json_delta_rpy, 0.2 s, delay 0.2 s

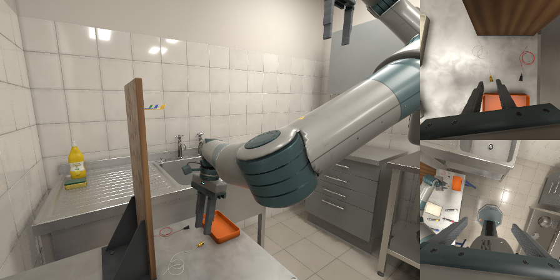R 359 54 698, 0 0 -100, 0 -100 0, 128. L 486 566 69, -1 18 -98, 100 8 0, 37. Camera -20 871 469, 82 -55 -18, -56 -83 -2

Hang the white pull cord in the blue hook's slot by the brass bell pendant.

{"left": {"position": {"x": 1.6, "y": 2.8, "z": -19.1}, "rotation": {"roll": -0.1, "pitch": 0.0, "yaw": 0.6}, "grip": 0.24}}
